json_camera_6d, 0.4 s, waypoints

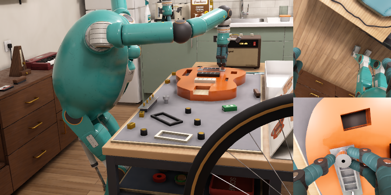R 365 -163 1784, 5 96 29, -44 28 -85, 19, tips 0 -19 145, 12 16 146, -12 17 146. L 124 -394 2209, 5 96 29, 22 27 -94, 126, tips 0 75 145, 12 -74 147, -12 -74 147. Base. Camera 1324, -4 -96 -29
{"right": {"position": [0.365, -0.163, 1.784], "rotation": [0.898, 0.080, -0.432, -0.436, 0.283, -0.854], "gripper": 0.019, "thumb": [0.000, -0.019, 0.145], "index": [0.012, 0.016, 0.146], "middle": [-0.012, 0.017, 0.146]}, "left": {"position": [0.124, -0.394, 2.209], "rotation": [0.975, -0.106, 0.197, 0.219, 0.271, -0.937], "gripper": 0.126, "thumb": [0.000, 0.075, 0.145], "index": [0.012, -0.074, 0.147], "middle": [-0.012, -0.074, 0.147]}, "base": [0.000, 0.000, 0.000]}

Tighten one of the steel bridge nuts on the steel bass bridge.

{"right": {"position": [0.365, -0.163, 1.784], "rotation": [0.949, -0.136, 0.284, 0.310, 0.258, -0.915], "gripper": 0.034, "thumb": [0.000, -0.025, 0.145], "index": [0.012, 0.025, 0.146], "middle": [-0.012, 0.025, 0.146]}, "left": {"position": [0.124, -0.394, 2.209], "rotation": [0.975, -0.106, 0.196, 0.218, 0.271, -0.938], "gripper": 0.126, "thumb": [0.000, 0.075, 0.145], "index": [0.012, -0.074, 0.147], "middle": [-0.012, -0.074, 0.147]}, "base": [0.000, 0.000, 0.000]}
